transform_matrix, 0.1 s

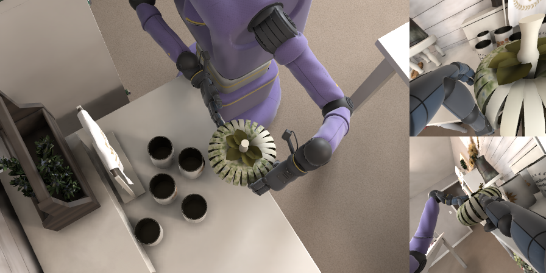R 253 336 82, -66 74 -12, 72 67 17, 26, tips 51 88 63, 26 130 84, 7 130 84. L 300 581 104, 10 -28 -95, -95 -32 -1, 83, tips 12 10 103, 26 -89 107, 7 -89 107. Camera 589 703 1342, -16 -24 -96, -86 51 1
right matrix: -0.207 0.720 -0.662 0.253 -0.030 0.672 0.740 0.336 0.978 0.173 -0.117 0.082; gripper: 0.026; thumb: 0.051 0.088 0.063; index: 0.026 0.130 0.084; middle: 0.007 0.130 0.084
left matrix: 0.302 -0.948 0.103 0.300 -0.906 -0.319 -0.279 0.581 0.298 -0.009 -0.955 0.104; gripper: 0.083; thumb: 0.012 0.010 0.103; index: 0.026 -0.089 0.107; middle: 0.007 -0.089 0.107

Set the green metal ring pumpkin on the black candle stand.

right matrix: -0.195 0.690 -0.697 0.246 -0.025 0.707 0.707 0.340 0.980 0.156 -0.121 0.078; gripper: 0.023; thumb: 0.051 0.088 0.064; index: 0.026 0.127 0.088; middle: 0.007 0.126 0.089
left matrix: 0.278 -0.957 0.085 0.300 -0.912 -0.290 -0.289 0.574 0.301 0.003 -0.954 0.096; gripper: 0.069; thumb: 0.017 0.011 0.102; index: 0.026 -0.081 0.108; middle: 0.007 -0.086 0.108
